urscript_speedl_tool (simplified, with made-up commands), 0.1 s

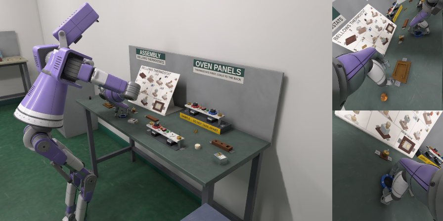R -306 695 1607, 0 100 0, 90 0 43, 28, tips 16 17 108, 16 77 108, 6 44 68, -10 40 61. L -483 571 1856, 0 100 0, -100 0 8, 35, tips 15 -22 124, 24 -72 125, 6 -72 125, -10 -40 66. Base. Camera 1493, 0 37 93, 100 0 0

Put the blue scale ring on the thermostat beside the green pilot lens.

right: speedl(in_tool([0.000, 0.000, -0.017, 0.00, 0.00, 0.00]), a=5)
right: rq_move(220)
right: set_thumb([0.001, 0.012, -0.012])
right: set_index([0.000, 0.000, 0.000])
right: set_middle([0.000, 0.000, 0.000])
right: set_ring([0.000, 0.000, 0.000])
left: speedl(in_tool([-0.071, 0.017, 0.010, 0.00, 0.00, 0.00]), a=5)
left: rq_move(151)
left: set_thumb([0.000, 0.000, 0.000])
left: set_index([0.000, 0.000, 0.000])
left: set_middle([0.000, 0.000, 0.000])
left: set_ring([0.000, 0.000, 0.000])
set_base([0.000, 0.000, 0.00])
